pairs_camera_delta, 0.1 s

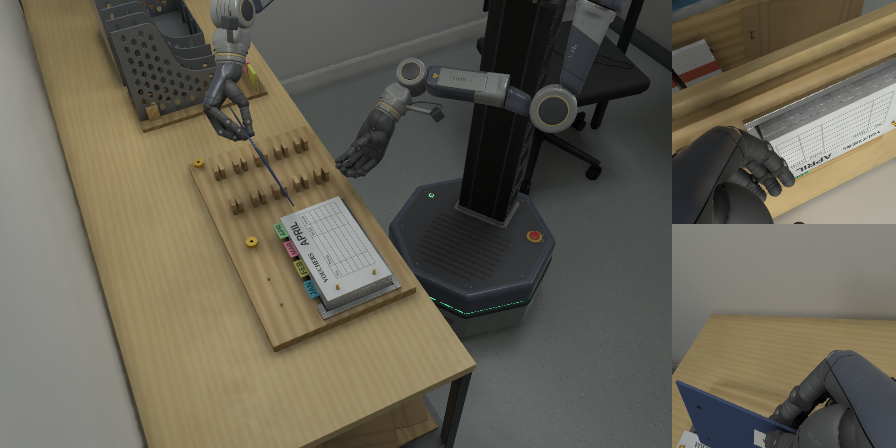R -177 -175 1242, 55 83 10, -82 56 -8, 0, tips 15 38 124, 20 50 125, 5 51 123, -12 49 121, -27 50 109. L 30 -129 1352, -68 47 -55, 5 -73 -68, 31, tips 15 -24 125, 21 -70 125, 4 -70 125, -13 -71 122, -27 -72 109. Base. Camera 1843, -3 -66 -75

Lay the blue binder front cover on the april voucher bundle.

R: position x=+18 y=+3 z=-19 rotation rx=-2.4 ry=+5.7 rz=-6.1 thumb thumb_x=+3 thumb_y=+25 thumb_z=-11 index index_x=+0 index_y=-9 index_z=-4 middle middle_x=+0 middle_y=-2 middle_z=-1 ring ring_x=+1 ring_y=-3 ring_z=-1 little little_x=-1 little_y=-1 little_z=+0 | L: position x=+6 y=+1 z=-9 rotation rx=-6.9 ry=-0.5 rz=+6.7 thumb thumb_x=+0 thumb_y=+0 thumb_z=+0 index index_x=+0 index_y=+0 index_z=+0 middle middle_x=+0 middle_y=+0 middle_z=+0 ring ring_x=+0 ring_y=+0 ring_z=+0 little little_x=+0 little_y=+0 little_z=+0 | base forward=+0 left=+0 turn_left=+0.0
